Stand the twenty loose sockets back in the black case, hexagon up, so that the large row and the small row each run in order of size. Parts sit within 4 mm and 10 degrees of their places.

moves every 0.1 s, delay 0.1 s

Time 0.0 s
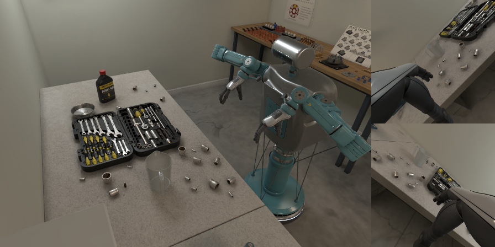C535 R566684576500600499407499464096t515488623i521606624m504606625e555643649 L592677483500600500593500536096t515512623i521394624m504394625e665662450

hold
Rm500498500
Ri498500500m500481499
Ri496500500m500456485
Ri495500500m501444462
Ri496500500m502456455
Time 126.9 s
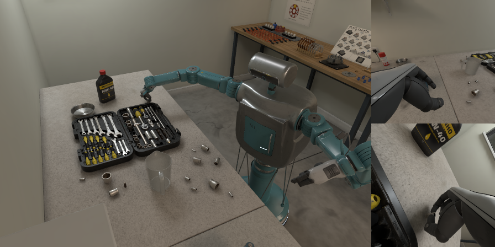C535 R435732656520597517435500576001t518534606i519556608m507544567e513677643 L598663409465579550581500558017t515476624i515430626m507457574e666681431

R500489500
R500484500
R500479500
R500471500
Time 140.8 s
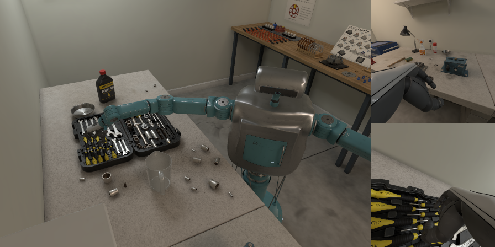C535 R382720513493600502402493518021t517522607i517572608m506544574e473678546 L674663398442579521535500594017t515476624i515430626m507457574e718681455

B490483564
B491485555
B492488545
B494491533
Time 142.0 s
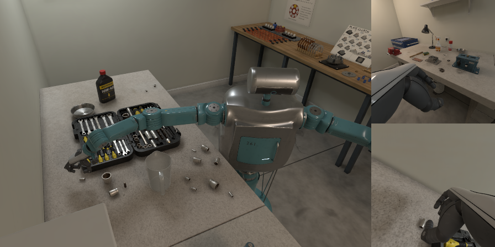C535 R380720469493600500400493497021t517522607i517572608m506544574e462678519 L689663416440579509515500599017t515476624i515430626m507457574e720681481

hold
hold
hold
hold
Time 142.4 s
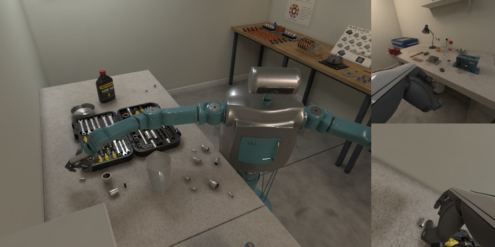C535 R380720469493600500400493497021t517522607i517572608m506544574e462678520 L689663416439579509515500599017t515476624i515430626m507457574e721681481

hold
hold
R497508503
R495516506500501500500
R494524508500502500500
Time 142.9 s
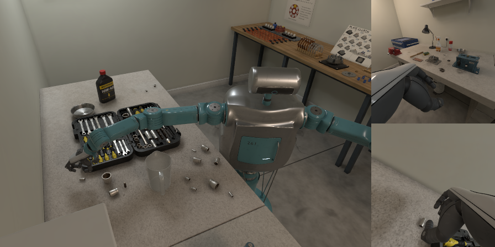C535 R379722470493600500400493498021t517522607i517572608m506544574e462679520 L689663416439579509515500599017t515476624i515430626m507457574e721681481

R494526507
R495523505
R497519502
R499514500
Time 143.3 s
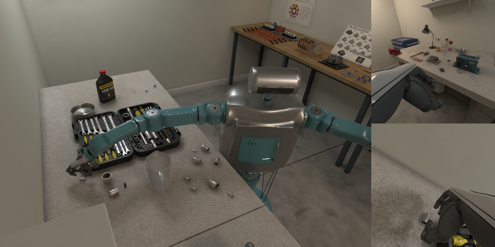C535 R377732472493600500400493499021t517522607i517572608m506544574e462681518 L689663416439579509515500599017t515476624i515430626m507457574e721681481

R500511500
R500508500
R500507500
R500505499
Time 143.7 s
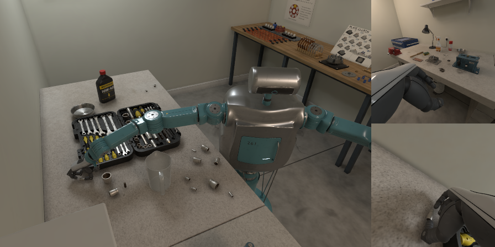C535 R377736472493600500400493499021t517522607i517572608m506544574e462682518 L689663416439579509515500599017t515476624i515430626m507457574e721681481

R500504500
hold
Rt500499501
Rt500502501i500497500
Rt500504501i500495500
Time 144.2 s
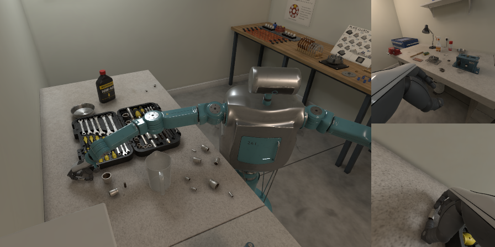C535 R377737472493600500400493499021t517522606i517572608m506544574e463683517 L690663416439579509515500599017t515476624i515430626m507457574e721681481

hold
Ri501495500
Ri501495500
Rt501503500i501495500
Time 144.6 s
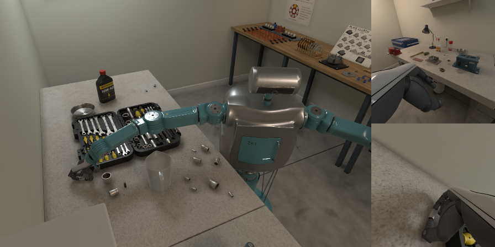C535 R378737472493600500400493499015t516525606i518566608m506544574e463683517 L690663416439579509515500599017t515476624i515430626m507457574e721681481

Rt501503500i500495500
Rt501504501i500495500
Rt500502501i500495500
Rt500501500i500498499
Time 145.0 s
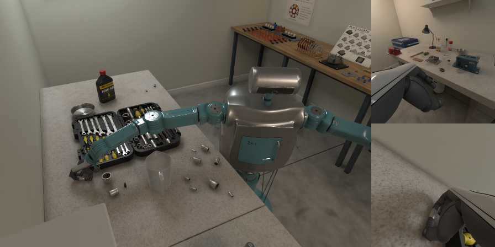C535 R377737472493600500400493499011t517527606i518562609m506544574e463683517 L690663416439579509515500599017t515476624i515430626m507457574e721681481

Rm501500497
hold
Rm500500497
Rm500500497
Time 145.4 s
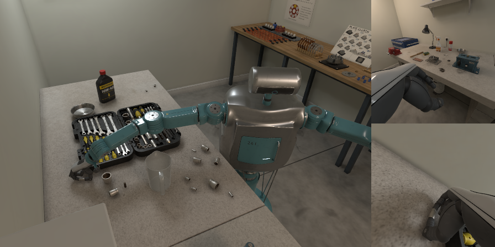C535 R377737472493600500400493499012t517527606i518563608m506544570e463683517 L690663416439579509515500599017t515476624i515430626m507457574e721681481

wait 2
R499502500m500500498
R499500500
R500498500
R500496500
R501492500t500502500i500497499
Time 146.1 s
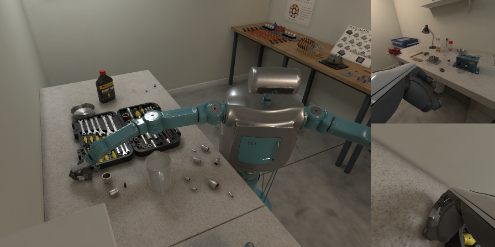C535 R377736472493600500400493499012t517527606i518563608m506544568e462682518 L689663416439579509515500599017t515476624i515430626m507457574e720681481

R502488499
R503484498500499500500
R505480497500497499500
R511472495500495499500
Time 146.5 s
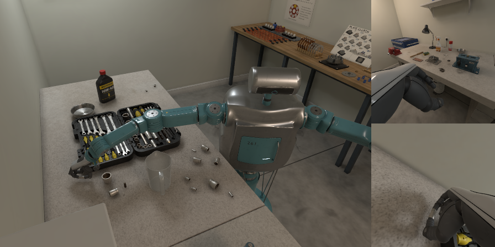C535 R378731472493600500400493498011t517527607i518563608m506544568e462680520 L689663416439579509515500599017t515476624i515430626m507457574e721681481

R517466492500493499500
R520467491500491499500
R521472490500491498500
R519478491500492498500
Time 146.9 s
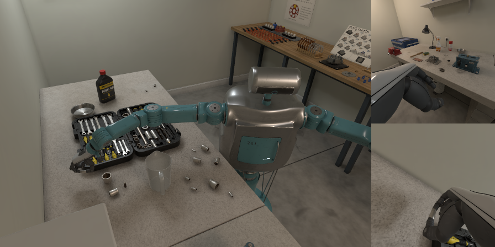C535 R385718468494600499401494487011t517527607i518563608m506544568e461676527 L689663416439579509515500599017t515476624i515430626m507457574e721681481

R516483492500493499500
R509491496500496499500
R503497498
hold
